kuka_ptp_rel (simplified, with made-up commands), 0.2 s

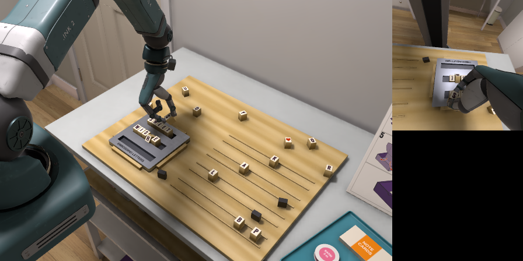R joints -23 64 80 52 -118, 531 161 897, 26 -47 -85, -76 44 -47, 10, tips 15 27 125, 15 61 125, 6 44 71. Torso joints 791. Base. Camera -41 -484 1627, 54 50 -68, 67 -74 -1

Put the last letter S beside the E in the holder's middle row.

PTP_REL {A1 1.10, A2 -0.81, A3 3.65, A4 5.02, A5 -20.30}
GRIP(0.0)
